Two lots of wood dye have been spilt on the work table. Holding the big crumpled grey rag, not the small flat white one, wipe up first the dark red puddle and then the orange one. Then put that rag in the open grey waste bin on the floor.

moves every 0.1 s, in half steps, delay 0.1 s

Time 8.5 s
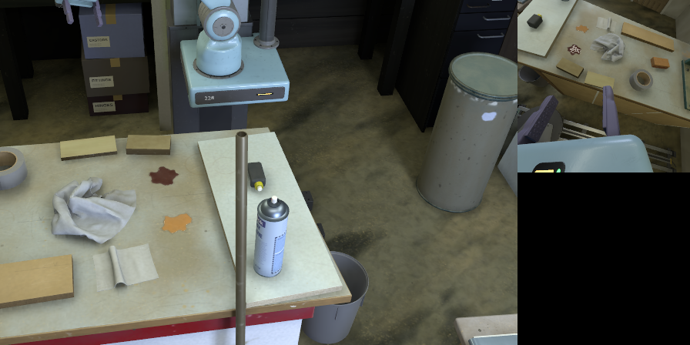C543 R392720624530552420423465447072e446657686

hold
R499508487501504497500
R499518468501510497500
R500534444502518495500
R500546424502526490500
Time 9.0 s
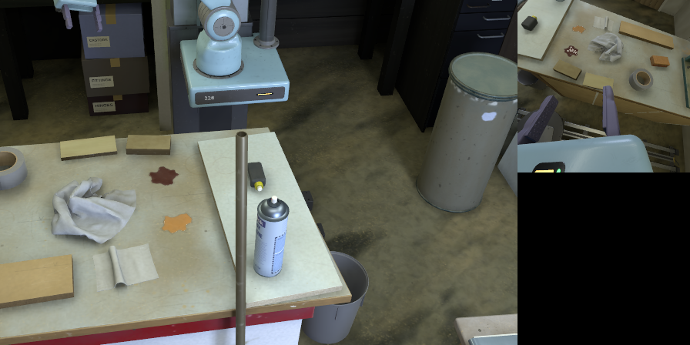C543 R392724617526552419418467453072e446657683

R499554411503530488500
R499556407504530489500
R501554406504532489500
R504554407504532489500
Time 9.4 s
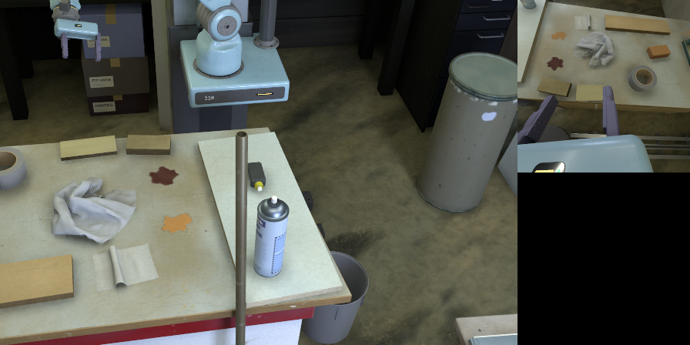C543 R392736597512553416407476472072e443661673

R508554407504532489500
R513552408503532488500
R516550406503530488500
R520548409504530489500e500526439
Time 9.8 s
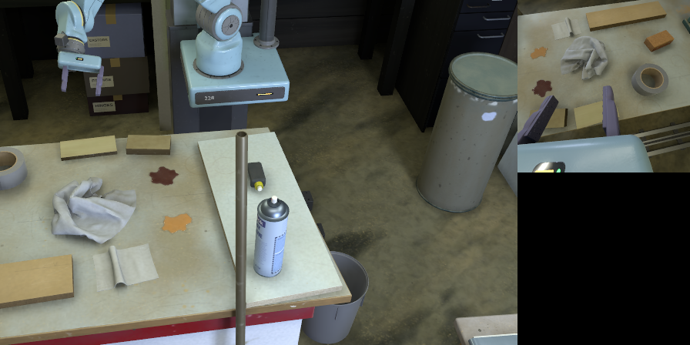C543 R395748577497555417401485493072e442665660

R523548407504532489500
R528546408504530489500
R532546408504530489500
R533544410504530489500
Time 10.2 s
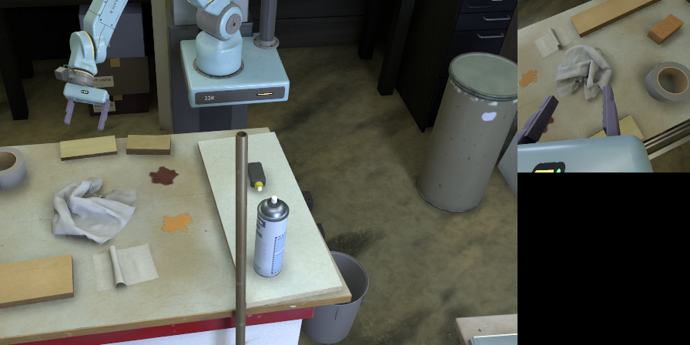C543 R400758557483559421401493515072e445672645

R533544410504528489500
R532542412502528490500
R528534427501524493500
R520522450502516495500
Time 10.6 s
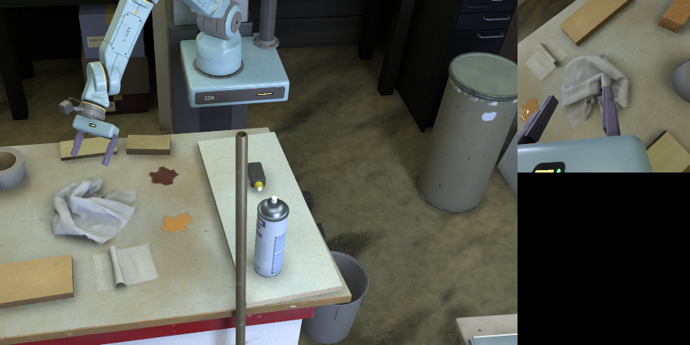C543 R407767539472563427406499534072e454681628

R509510475
R504504489500504500500
hold
hold
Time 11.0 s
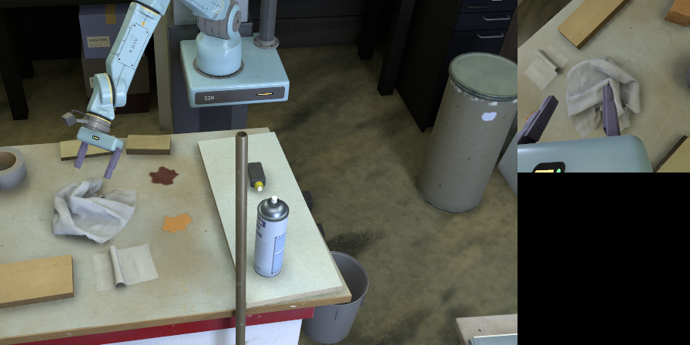C543 R409768536470563429408500539072e457683625

hold
hold
R496520495504500498500
R492542491507500497500
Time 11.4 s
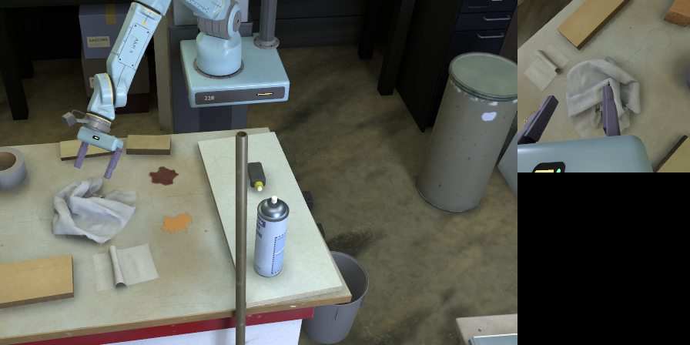C543 R408770536470564429408500539072e456684624

R487564486509500496500
R488568483508500494500
R491566484509500496500
R492556486507500497500
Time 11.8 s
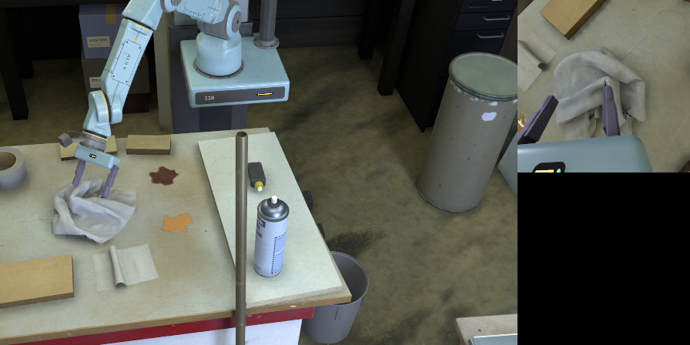C543 R406784532472570434408500539072e449694620

R495546489
R495540493
R497534493
R499530492
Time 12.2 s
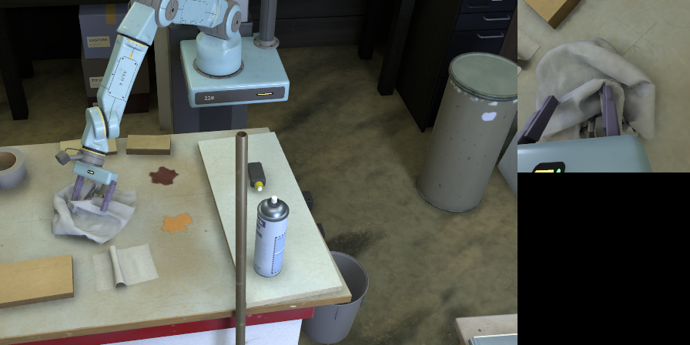C543 R405793530473571435408500539072e448701616

R497520497
hold
hold
R502500499500500500460
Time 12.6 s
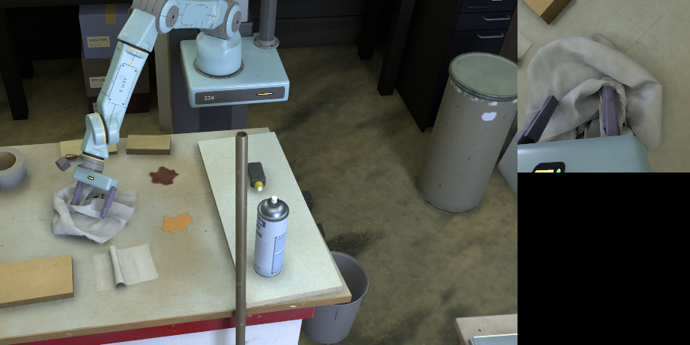C543 R404795530473571435408500539072e448703614

R502500499500500500460
R500500500500500500460
R500500500500500500460
R500500500500500500460
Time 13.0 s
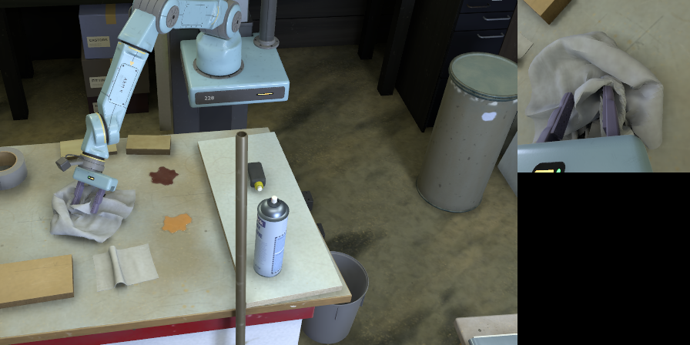C543 R405795530473571435408500539030e448703614

R500500500500500500470
hold
hold
hold
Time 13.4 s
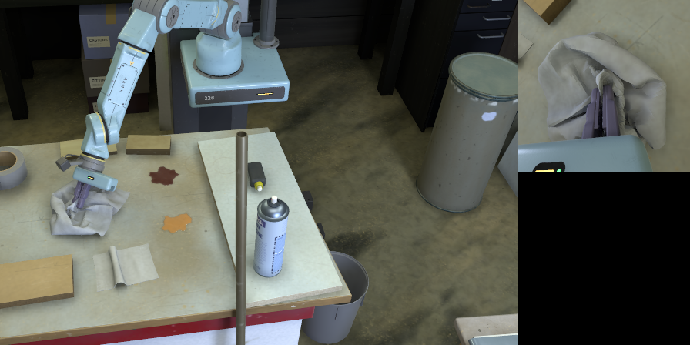C543 R405795530473571435408500539002e448703614

hold
hold
hold
R503478503
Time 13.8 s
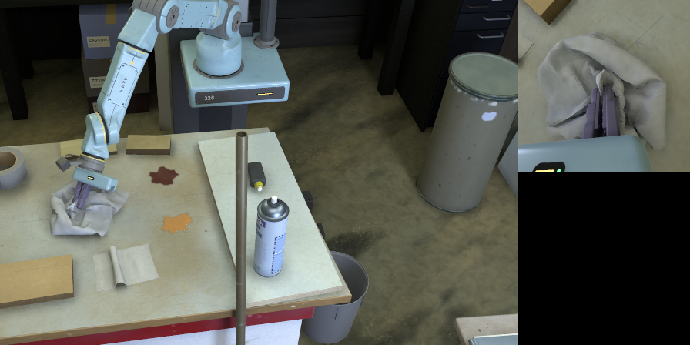C543 R405795530473571435408500539002e448703614

R509454505498498501500
R512426508498496501500
R515412509498496501500
R515400511496494502500
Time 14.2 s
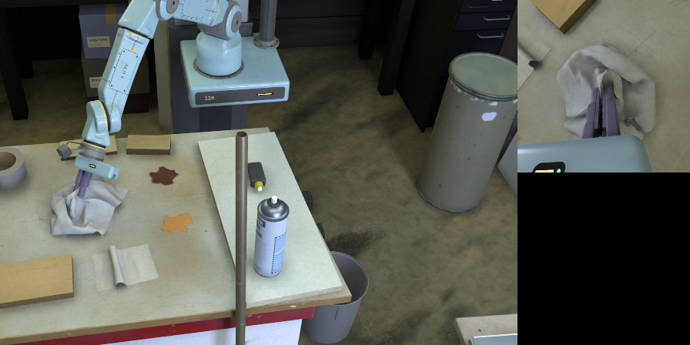C543 R407781531474570433407500537002e447692621

R520400511496494502500
R529402516496494500500
R541412524496494500500
R555426533496494502500
